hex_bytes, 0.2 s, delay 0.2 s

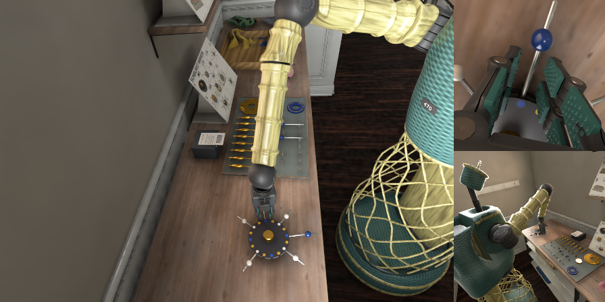R 20 922 526, 0 100 0, 100 0 7, 29. Camera 966, -9 73 67, 99 13 0

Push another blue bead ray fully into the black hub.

8DB86C7238047FF736BDB
